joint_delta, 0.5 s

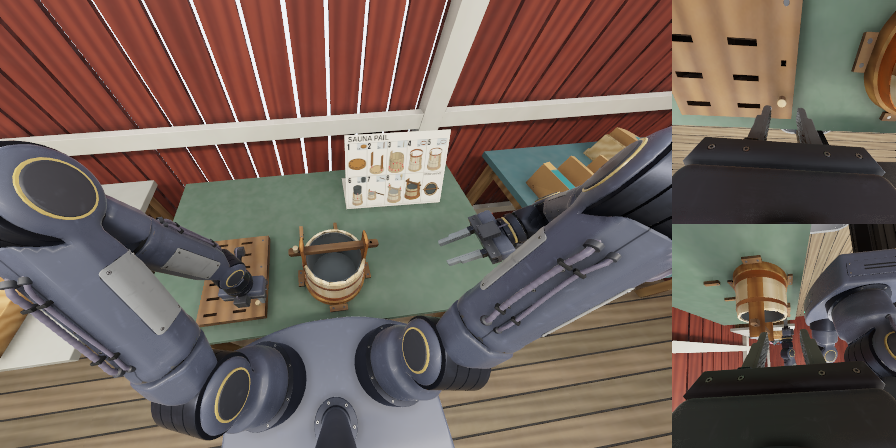R joints 8 14 -49 109 27 94 24, 269 -321 275, 0 82 -57, -100 0 0, 45. L joints -13 29 -18 141 -47 16 42, 275 207 87, -1 -1 -100, -4 -100 1, 36. Torso joints 529. Base. Camera 44 -10 772, 57 -7 -82, -13 -99 0

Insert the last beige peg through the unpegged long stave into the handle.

L479513466506483475533500 B500500500
